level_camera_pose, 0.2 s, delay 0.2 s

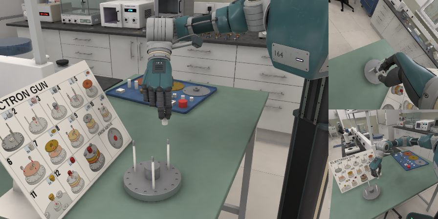R -2 347 753, 1 100 -1, -5 0 -100, 8, tips 15 34 124, 24 57 125, 7 58 125, -10 42 58, -22 41 53. Base. Camera 523, 0 41 91, 100 1 0
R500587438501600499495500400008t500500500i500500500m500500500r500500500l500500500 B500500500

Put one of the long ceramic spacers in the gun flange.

R501590429500600499497499400000t501512497i499493498m499494497r500501499l501500499
